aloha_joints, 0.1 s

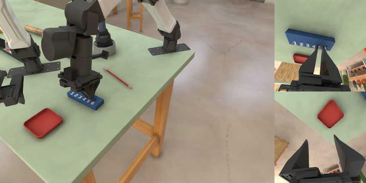R joints 0 21 78 78 89 -2, 397 -297 128, 7 2 -100, -4 100 1, 75. L joints 57 43 65 56 92 9, 320 -100 35, 19 -21 -96, 74 67 0, 13. Camera 792 -89 451, -71 22 -67, 29 96 1
[0.995, 0.747, 1.130, 0.984, 1.613, 0.158, 0.18, 0.006, 0.363, 1.356, 1.355, 1.554, -0.035, 1.00]

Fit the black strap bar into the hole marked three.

[0.995, 0.747, 1.121, 0.990, 1.613, 0.158, 0.17, 0.006, 0.363, 1.356, 1.355, 1.554, -0.035, 1.00]
